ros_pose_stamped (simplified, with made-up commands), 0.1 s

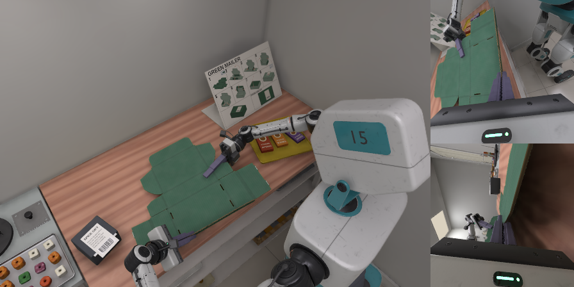R 560 41 63, -1 98 -20, -8 -21 -98, 2. L 410 273 75, 3 -76 -64, -91 24 -34, 2. Base. Camera 2 571 1108, 47 -48 -74, -72 -69 0
right_pose: {position: {x: 0.5601, y: 0.0413, z: 0.0625}, orientation: {x: -0.776, y: 0.026, z: 0.029, w: 0.630}}
right_gripper: {position: 0.0025}
left_pose: {position: {x: 0.4103, y: 0.2727, z: 0.0747}, orientation: {x: 0.496, y: -0.759, z: 0.364, w: 0.215}}
left_gripper: {position: 0.0025}
base: {forward: 0.0000, left: 0.0000, turn_left: 0.000}

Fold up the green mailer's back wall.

right_pose: {position: {x: 0.5605, y: 0.0417, z: 0.0647}, orientation: {x: -0.781, y: 0.007, z: 0.015, w: 0.624}}
right_gripper: {position: 0.0000}
left_pose: {position: {x: 0.4103, y: 0.2725, z: 0.0748}, orientation: {x: 0.496, y: -0.758, z: 0.364, w: 0.216}}
left_gripper: {position: 0.0000}
